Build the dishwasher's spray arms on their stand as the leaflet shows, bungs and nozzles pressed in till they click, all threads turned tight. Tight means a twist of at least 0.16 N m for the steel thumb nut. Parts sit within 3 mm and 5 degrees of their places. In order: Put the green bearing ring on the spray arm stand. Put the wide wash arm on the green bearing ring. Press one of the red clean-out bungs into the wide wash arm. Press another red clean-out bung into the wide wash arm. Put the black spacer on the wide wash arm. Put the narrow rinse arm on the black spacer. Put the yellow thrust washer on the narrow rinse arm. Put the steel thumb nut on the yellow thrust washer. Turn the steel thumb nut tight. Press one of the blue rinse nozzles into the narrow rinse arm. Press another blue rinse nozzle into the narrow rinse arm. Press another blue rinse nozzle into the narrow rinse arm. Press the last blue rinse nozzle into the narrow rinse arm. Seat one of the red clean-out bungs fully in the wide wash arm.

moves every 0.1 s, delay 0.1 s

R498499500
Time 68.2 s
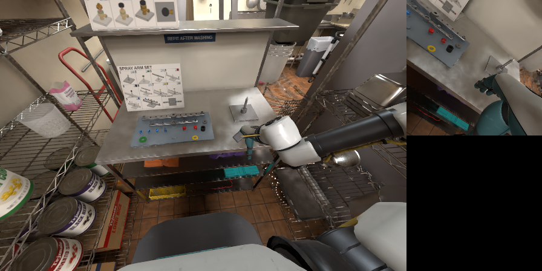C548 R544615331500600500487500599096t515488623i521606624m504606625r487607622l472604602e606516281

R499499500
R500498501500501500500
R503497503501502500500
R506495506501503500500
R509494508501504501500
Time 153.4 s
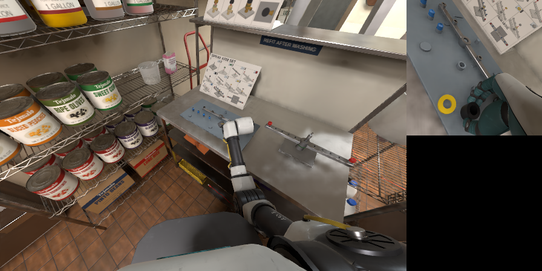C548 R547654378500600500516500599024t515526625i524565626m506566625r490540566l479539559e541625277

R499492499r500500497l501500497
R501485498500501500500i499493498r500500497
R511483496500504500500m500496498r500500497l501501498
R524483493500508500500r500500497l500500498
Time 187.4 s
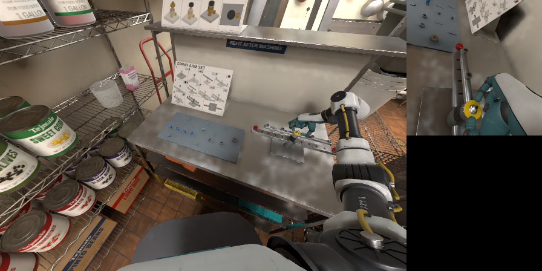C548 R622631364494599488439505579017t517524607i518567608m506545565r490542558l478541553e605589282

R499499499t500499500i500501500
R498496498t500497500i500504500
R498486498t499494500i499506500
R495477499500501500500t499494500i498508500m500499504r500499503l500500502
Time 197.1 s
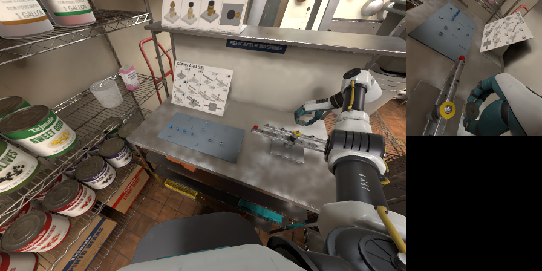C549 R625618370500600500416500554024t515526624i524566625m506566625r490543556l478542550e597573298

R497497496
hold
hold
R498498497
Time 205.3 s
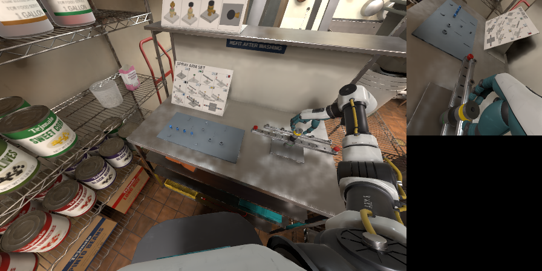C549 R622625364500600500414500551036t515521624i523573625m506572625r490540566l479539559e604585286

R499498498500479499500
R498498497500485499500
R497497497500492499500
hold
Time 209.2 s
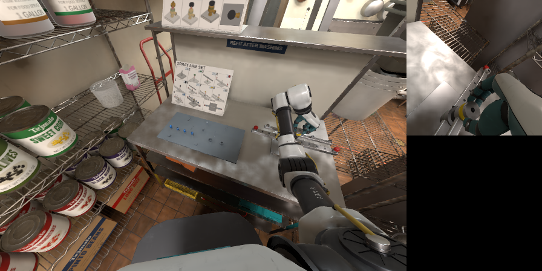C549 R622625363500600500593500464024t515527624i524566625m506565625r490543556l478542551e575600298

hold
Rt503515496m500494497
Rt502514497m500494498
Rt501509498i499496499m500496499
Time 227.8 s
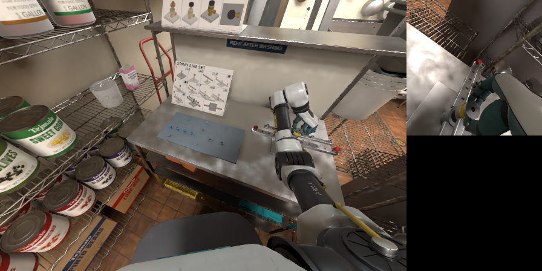C549 R622625363500600500591500460024t515527624i524567625m506566625r490543556l478542551e573599299

R499498498500458500500t499496500i500504500m500504500
R500498498500448500500t499496500m500504500
R500498499500445500500t500497500i500503500
R499498499500444500500r500498503l500499501
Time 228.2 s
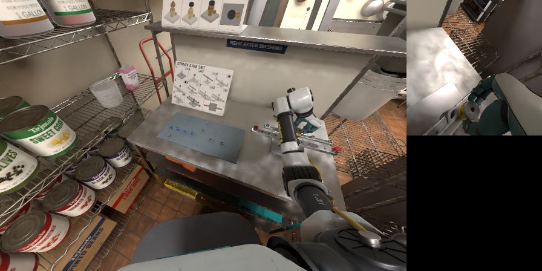C549 R622625363500600500600500509033t514523624i524570625m506570625r490543556l478542551e581608287

R498498500500443500500m500501500r500498506l501498505
R498498500500444501500r500498505l500499504
R498498499500444501500l500499503
R498497499501448502500r500500502l500500502
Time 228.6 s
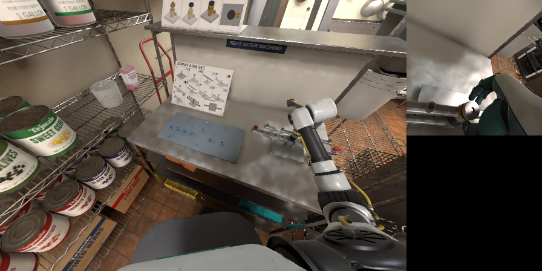C548 R622626363501600499563500578036t514521624i524572625m506572625r490540561l478540555e603604268

R498497500501453502500r500500502
R499497500501457501500r500500502l501500502
R500497501500460501500r500500502
R501497501500462501500r500500502l500500502
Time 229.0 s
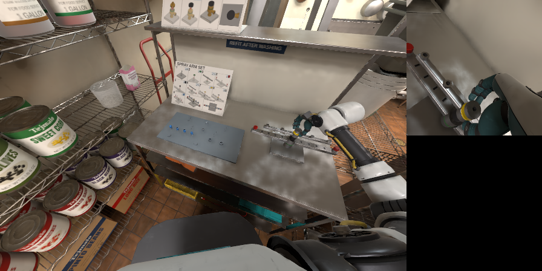C548 R621626363501600499498501600036t514521624i524572625m506572625r490540564l478540557e617587259

R500498501500461501500r500500502l500500502
R500499499500460500500
R499498499500459500500
R498498499500463500500
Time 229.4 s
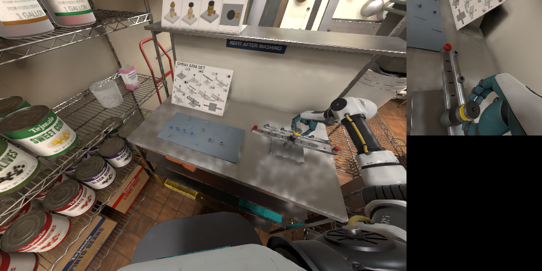C548 R622625363501600499446501584036t514521624i524572625m506572625r490540566l479539559e614587269

R497498500500469500500
R498498499500475500500
R499498498500477500500
R499498498500478499500
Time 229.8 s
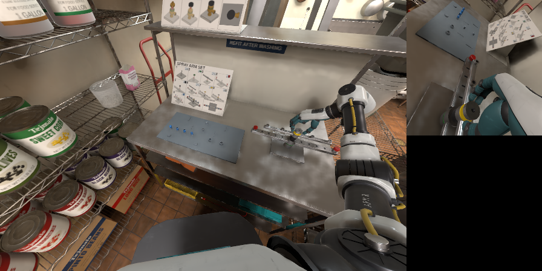C549 R622625363500600500412500548036t514521624i524572625m506572625r490540566l479539559e602583289

R497498498500485499500
R497497497499493499500
hold
R499498497500500500500
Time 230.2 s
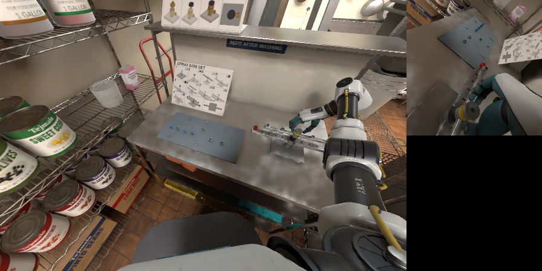C549 R621625363500600500405500531036t514521624i524572625m506572625r490540566l479539559e598578296

hold
hold
hold
R498497497500502499500t501505500i500495500m500495500
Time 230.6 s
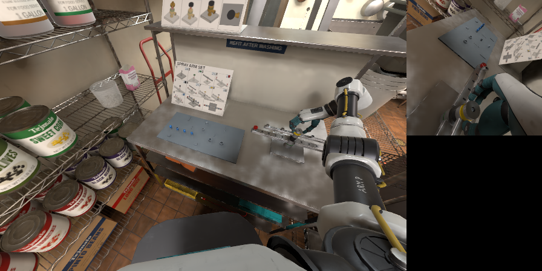C549 R622625364500600500405500531036t514521624i524572625m506572625r490540566l479539559e597577297

R498497497500504499500
R498498497500505500500t500505500i500495500m500495500
R498498497500505500500t500504500i500496500m500496500
R498498497501505500500t501515496i499492498m500493498r500500499l500500499
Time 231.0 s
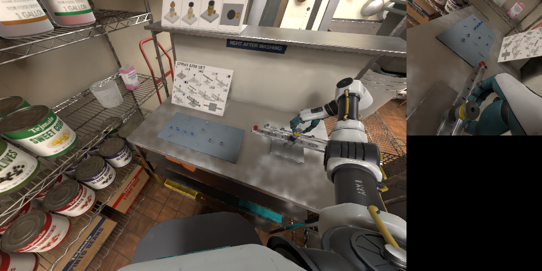C549 R622625364500600500407500536027t515525625i524567626m506567625r490540566l479539559e599581293

R499498498501507500500t504531488i498485495m500486494r500500497l500500497
R499498498500517500500t505536485i498483494m499484493l501500497
R499498498500527500500t504530488i498485495m499486494r500500497
R498498498501532500500t503526491i497487496m499488495r500500497l501501498
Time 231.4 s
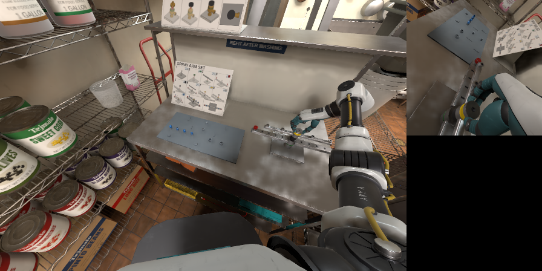C549 R622625363501600500412501548023t515528624i524566625m506566625r490540564l479539557e603584287

R499498498501535500500t503522493i498489497m500490496r500500497l500500498
R499497498500538500500t503518494i498491497m500492496r500500497l500500498
R499498499500540500500t503513496i499493498m500494498r500500497l500500498
R498498499501540500500t503510497i499494498m500495498l500501498
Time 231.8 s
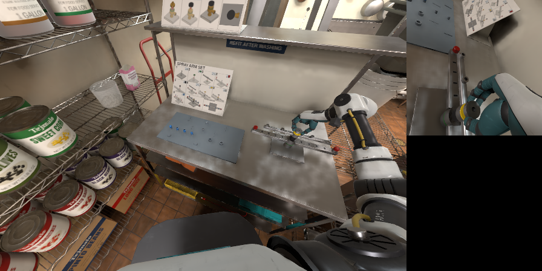C548 R622625363501600499446501584023t514528624i524567625m506567625r490540560l479540554e613587269

R498497499501540500500t503512497i499492498m500493498r500501498l500501498
R498497499501540500500t503518494i498489497m500490496
R498498500501543500500t504524492i498486496m500487495l500501499
R498497500500545500500t504525491r499501499l500501499
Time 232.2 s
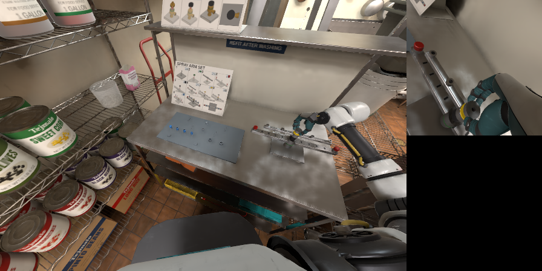C548 R621626363500600500506500600024t514528624i524567625m506567625r490541558l478541552e616589259

R499497499500550500500t505527490i498485495m500486494
R499497499500553500500t505526491m500486495r500501499
R499497499500556499500t504525492r500502499
R499497499499556499500t503523492i497486496m500488495
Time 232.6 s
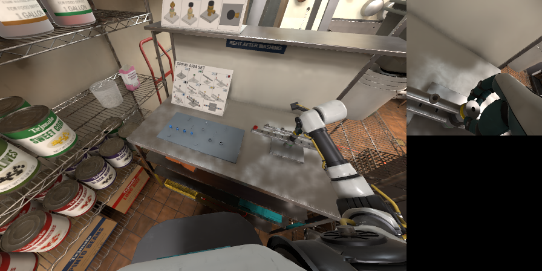C548 R621626363499600501562500578023t515528624i524566625m506566625r490541557l478542551e604603266

R499497499499556500500t503521493i498489497m500490496
R499498499499556500500t502518495i498490498m500492497
R499497499498555500500t502517495i498491497m499493497
R498497499498554500500t502515496i498493498m499494498
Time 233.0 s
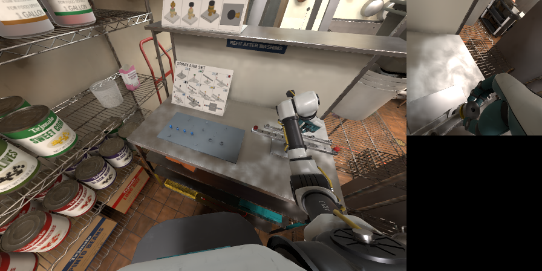C549 R622626363499600501600501502024t515527624i524566625m507566625r490543556l478542551e579606291

R498497498499538499500t502514496m500495498
R498497498499518499500t503515496m500494498
Rt503519495i499490497m500492497
Rt503522493i499488497m500490496
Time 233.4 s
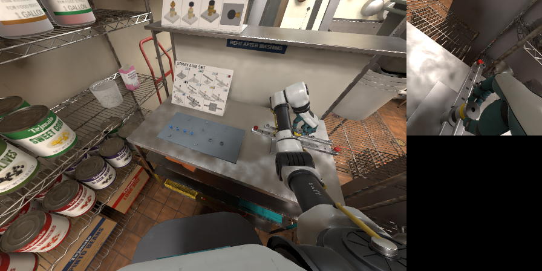C549 R622626363500600500591500459024t515527624i523566625m506566625r490543556l478542551e574599299

hold
R499497498500499500500t501515496i498492498m500494498
R499497498500497500500t500503499i499498499m500499499
R499498498500490500500t500498500i500502500m500502500
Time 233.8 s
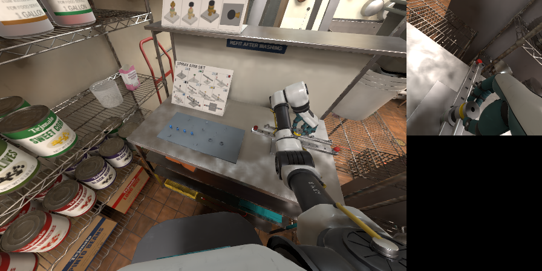C549 R622625363500600500591500459024t516527624i524566626m506566625r490543556l478542551e573599300

R499498498500472500500t500496500i500504500m500504500
R499498499500455500500t499495500i500505500m500505500r500500501l500500501
R499498499500447500500t499496500m500505500r500497503l501498503
R499498499501445500500m500503500r500498506l500499503
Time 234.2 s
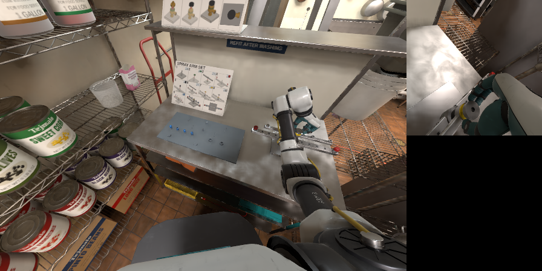C549 R622625363500600499600500503034t516522624i524571625m506571625r490543557l478542552e578606291

R500498499501444500500r500500504l501498505
R499498499500443500500r500500503l500499503
R498498499500443501500r500500502l500500503
R497498499500445501500t500501500r500500502l500500502
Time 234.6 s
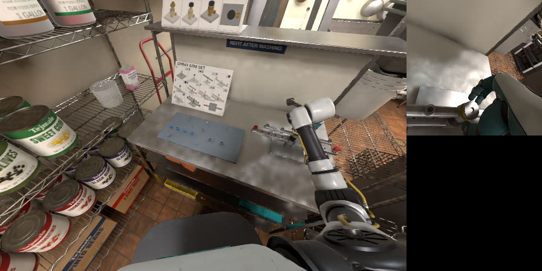C548 R622626363501600499567500574037t515521624i524572625m506573625r490541562l478539556e598607272

R498497499500450501500r500500502
R498497500501454501500r500500502l500500501
R499497501501458502500l500500501
R500498501500460502500r500499501
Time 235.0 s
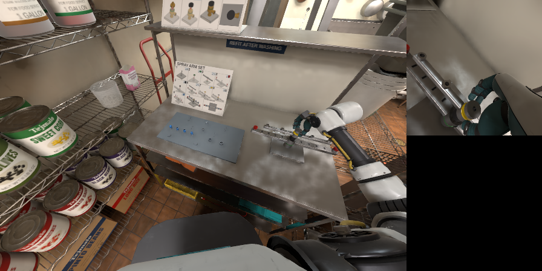C548 R621626363501600499495501600036t515521624i524572625m506573625r490541565l478540559e617587260

R501498500500462501500r500499501
R500498500500461501500
R500498500500459500500l501500501
R499498500501459500500
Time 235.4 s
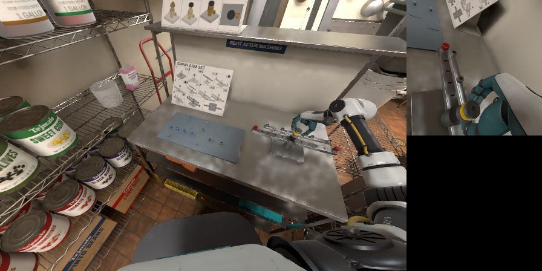C548 R622625363501600499443501582036t515521624i524572625m506573625r490540566l478539559e613588270

R498498499501465500500
R498498499500471500500
R498498498499475500500
R498498498500477499500
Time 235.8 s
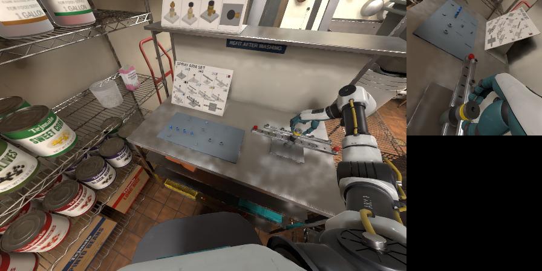C548 R622625363500600500413500550036t515521624i524572625m506573625r490540566l479539560e603585287

R498498498500479499500
R498498498500487499500
hold
hold
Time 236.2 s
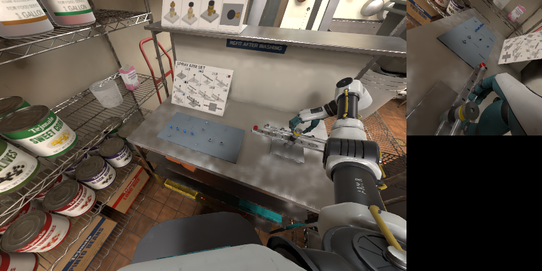C549 R621626364500600500405500532036t515521624i524572625m506573625r490540566l479539560e598578295

R499498496500500500500
hold
Rt500504500i500495500m500496500
R497498498500502500500
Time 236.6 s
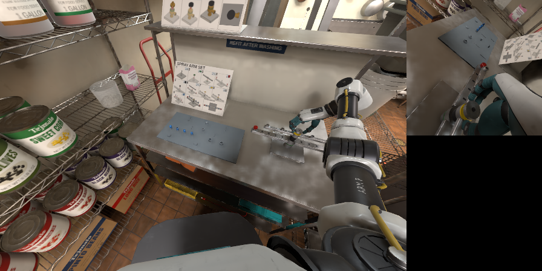C548 R622626363500600500405500531034t516522624i524571625m506572625r490540566l479539560e598578296

R498497498500504500500t499504500i500495500m500496500
R499498497500505500500t499499500i500496500m500496500
R498498497500505500500t500501500i500499500m501500500
R498498498500505499500t501514497i499493498m500495498r500500498l500500498
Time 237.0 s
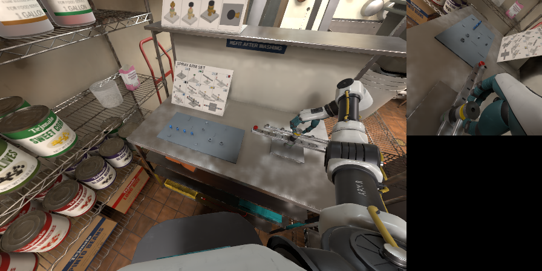C549 R621626363500600500407500536028t515524624i524567626m506567625r490540566l479539560e599580294

R499498498500508499500t502524493i498489496m499491496r500500497
R499498498500518500500i498488496m499490496r500500497l501500497
R499497498501528500500t503524492i498487496m500490496r500500497
R499497498501532500500t503527490i498485495m500488496r500500497l501500498
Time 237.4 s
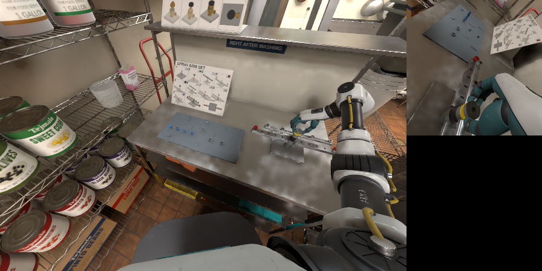C549 R622626363501600499415501553023t514527624i524566625m506566624r490540563l479540557e603585287

R499497498501535500500t504529489i497484495m500487495r500500497l500500498
R499497499501539500500t505530488i497483494m499486494r500500497l500500498
R499497499501541500500t505528490i497484495m499487495l500500498
R498497499501540500500t504525491i497486495m500489495r500501497l500501498
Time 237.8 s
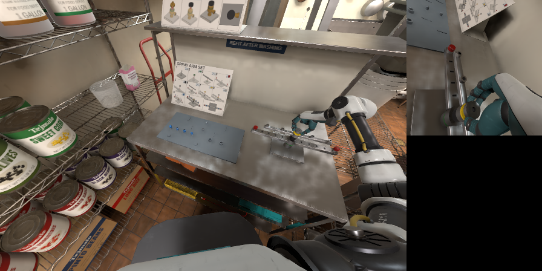C548 R621626363501600499453501588023t514528624i525565625m506566624r490540559l479540554e613587269

R498497499501539500500t504522492i497487496m500490496l500501498
R498497499500540500500t504517494i498490497m500492497l500501498
R499497499500543500500t504516495r499501499
R499497499501546500500t504515496m500493498l500501499
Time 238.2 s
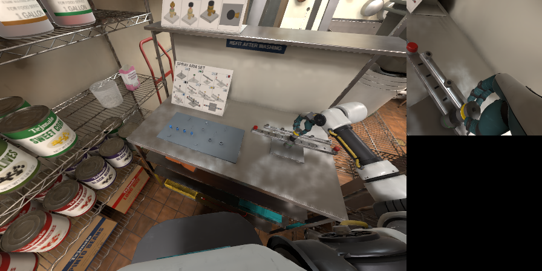C548 R621626363500600499515501599023t514528624i524566625m506567624r490541557l478541552e616590259

R499497499501550500500t503517495i498489497m500492497r500502499
R499497499500554500500t503519494i498488496m500491497
R499497499499556500500t503521493i498487496m500490496
R499497499499556499500t503523492i498486495m500489496
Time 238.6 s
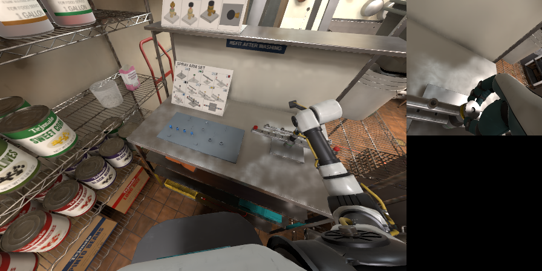C548 R621626363499600501571500570023t515528624i524566625m506567624r490542556l478542551e603603267

R499497499499556499500t503524492r499501500
R499497498499556500500
R499497498499555500500i497487496
R499497498498552500500t503523492i497488496m500491496
